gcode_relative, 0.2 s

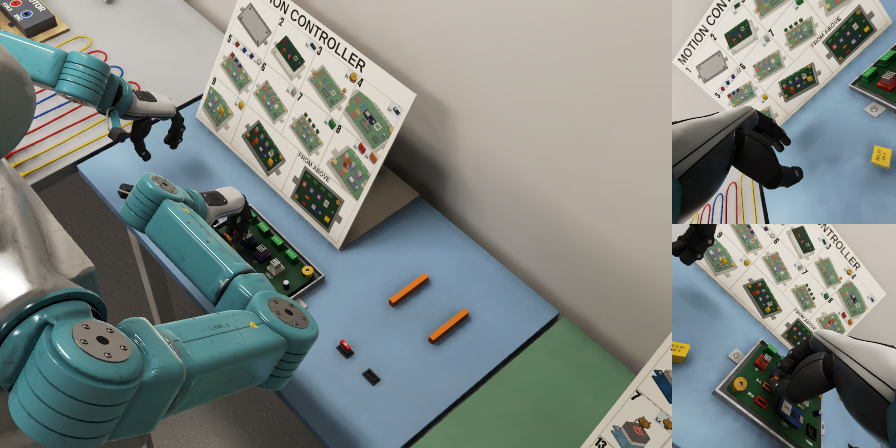R 410 81 857, 9 0 -100, 100 0 9, 1, tips 16 38 124, 22 53 125, 4 53 125. L 424 297 880, -6 2 -100, -100 -3 6, 36, tips 15 -21 124, 21 -72 125, 5 -72 125. Base. Camera -8 -651 1917, 42 47 -78, 76 -65 1

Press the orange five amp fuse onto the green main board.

T1 G91 G1 X-0.1 Y0.1 Z-4.5 A0.0 B0.0 C0.0 S0.0
T2 G91 G1 X0.0 Y0.0 Z0.0 A0.0 B0.0 C0.0 S36.3
